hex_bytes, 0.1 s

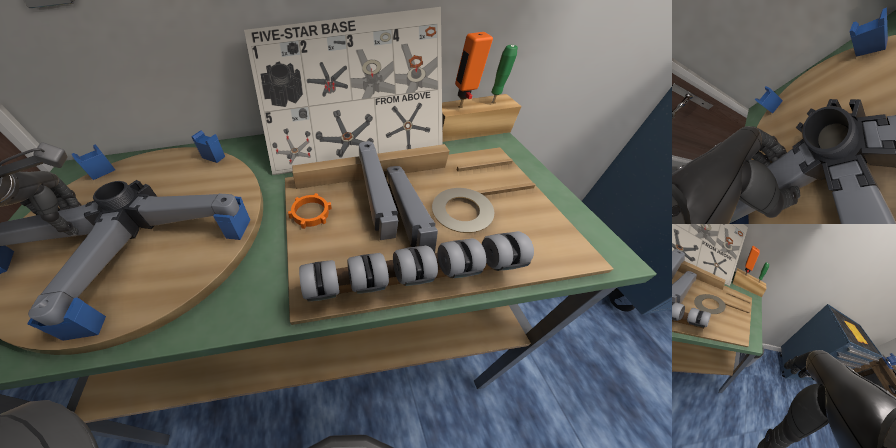R 426 175 12, 0 100 1, 37 -1 93, 96, tips 15 -12 123, 21 106 124, 4 106 125, -13 107 122, -28 104 102. L -523 368 367, -5 100 -2, 43 0 -90, 34, tips 16 -21 124, 20 -69 126, 4 -70 125, -12 -69 122, -27 -68 109. Base. Head 22 39. Camera 430, -5 74 67, 100 7 0

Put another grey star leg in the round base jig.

800800800800800800000800800800800800800800800800800800800800800800800800800800800800CA98198CD8268007A681A8007E680D8047E87FE7F380080D800800800800800
